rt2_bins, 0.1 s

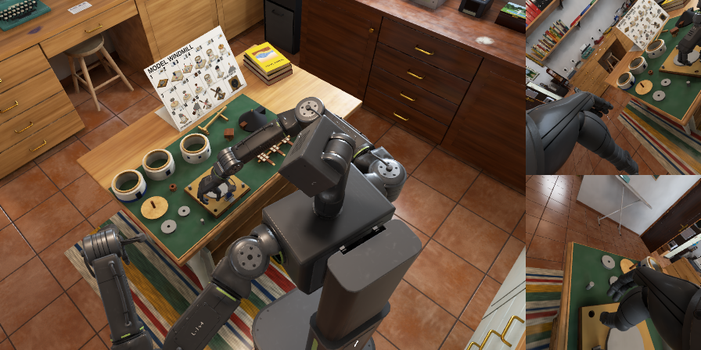R 460 159 103, -5 -5 -100, 40 91 -7, 26, tips 12 20 104, 20 59 105, 6 58 105, -8 34 55, -18 33 50. L 320 469 302, 0 0 -100, -100 0 0, 81, tips 13 10 103, 18 -89 104, 3 -90 105, -11 -90 102, -24 -88 86. Base. Camera -295 353 1226, 53 -29 -80, -51 -86 -3

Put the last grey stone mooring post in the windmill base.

0 125 138 121 130 126 136 174 128 128 128 128 128 128 128 128 128 128 128 128 128 128 128 128 128 128 128 128 128 0 128 128 128 128 128 128 128 128 128 128 128 128 128 128 128 128 128 128
